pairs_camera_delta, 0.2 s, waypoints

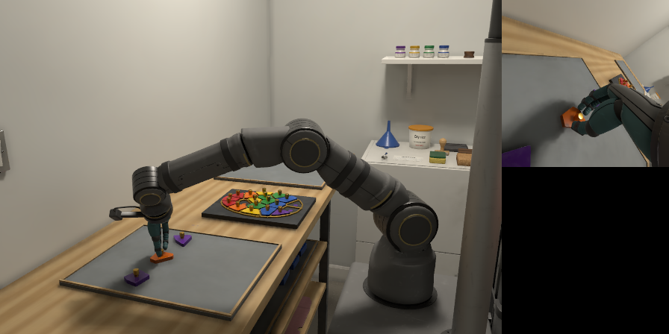R -209 188 1071, 2 96 28, 1 -28 96, 21, tips 13 23 105, 20 56 106, 6 56 105. Base. Camera 512, -2 -96 -28

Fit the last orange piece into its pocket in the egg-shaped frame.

position x=+0 y=+5 z=+2 rotation rx=-0.1 ry=+0.0 rz=-0.4 grip=-10 thumb thumb_x=+0 thumb_y=+5 thumb_z=+0 index index_x=+0 index_y=-6 index_z=+0 middle middle_x=+0 middle_y=-6 middle_z=+0 | base forward=+0 left=+0 turn_left=+0.0
